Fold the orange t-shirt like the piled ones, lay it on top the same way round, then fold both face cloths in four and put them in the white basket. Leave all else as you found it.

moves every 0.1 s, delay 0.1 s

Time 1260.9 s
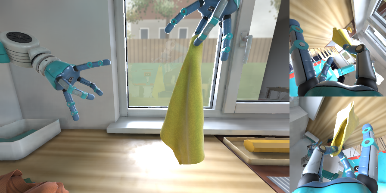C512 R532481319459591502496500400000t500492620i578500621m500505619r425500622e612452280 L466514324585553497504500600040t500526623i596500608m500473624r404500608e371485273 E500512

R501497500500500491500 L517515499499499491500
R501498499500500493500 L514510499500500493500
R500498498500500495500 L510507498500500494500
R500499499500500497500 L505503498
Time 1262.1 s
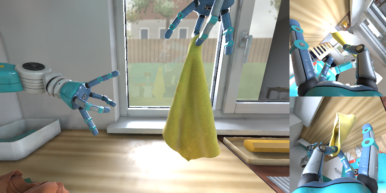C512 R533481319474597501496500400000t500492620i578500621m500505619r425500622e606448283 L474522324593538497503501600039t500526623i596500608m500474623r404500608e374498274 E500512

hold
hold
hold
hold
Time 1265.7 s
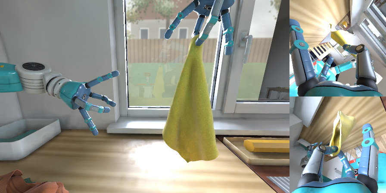C512 R533481319474597501496500400000t500492620i578500621m500505619r425500622e606448283 L474522324593538497503501600039t500526623i596500608m500474623r404500608e374498274 E500512

hold
hold
hold
hold
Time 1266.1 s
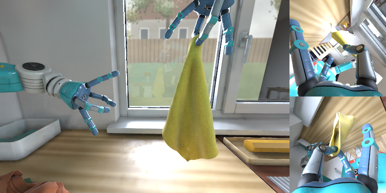C512 R533481319474597501496500400000t500492620i578500621m500505619r425500622e606448283 L474522324593538497503501600039t500526623i596500608m500474623r404500608e374498274 E500512

hold
hold
hold
hold
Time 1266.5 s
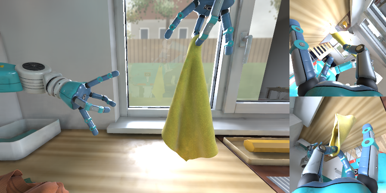C512 R533481319474597501496500400000t500492620i578500621m500505619r425500622e606448283 L474522324593538497503501600039t500526623i596500608m500474623r404500608e374498274 E500512

hold
hold
hold
hold
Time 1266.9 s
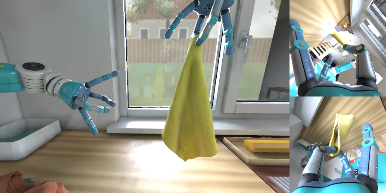C512 R533481319474597501496500400000t500492620i578500621m500505619r425500622e606448283 L474522324593538497503501600039t500526623i596500608m500474623r404500608e374498274 E500512

hold
hold
hold
hold
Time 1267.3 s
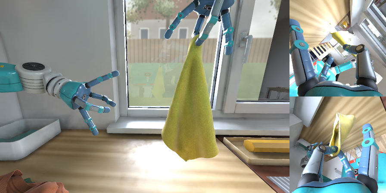C512 R533481319474597501496500400000t500492620i578500621m500505619r425500622e606448283 L474522324593538497503501600039t500526623i596500608m500474623r404500608e374498274 E500512

hold
hold
hold
hold
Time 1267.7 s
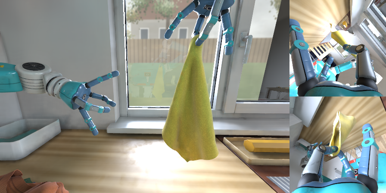C512 R533481319474597501496500400000t500492620i578500621m500505619r425500622e606448283 L474522324593538497503501600039t500526623i596500608m500474623r404500608e374498274 E500512

hold
hold
R500498499500503500500
R500498499499506500500
R500499499498509499500
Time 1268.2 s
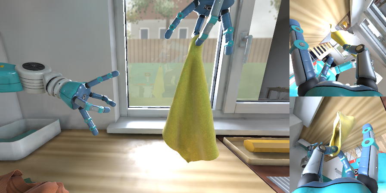C512 R533480320474597501494500400000t500492620i578500621m500505619r425500622e606448282 L474522324593538497503501600039t500526623i596500608m500474623r404500608e374498274 E500512

R499499499497512499500
R499498499497514498500
R500498499497516498500
R500499499497517498500e497493498
